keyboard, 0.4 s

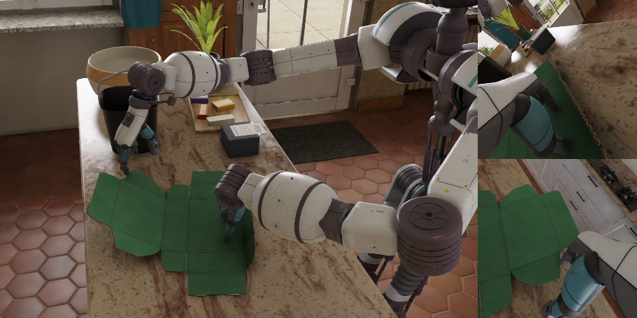R -270 826 1246, 15 97 19, -66 25 -71, 56, tips 21 7 153, 19 112 154, 9 54 93. L -1 915 1059, -15 99 0, 4 0 -100, 38, tips 22 -18 153, 22 -98 154, 9 -55 93. Base. Camera 938, 2 55 84, 100 -3 0

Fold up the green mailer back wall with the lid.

R> a11 r10 w2 k3 e5 l3 x8 index 1 -2 0 L> z6 index -1 -1 0
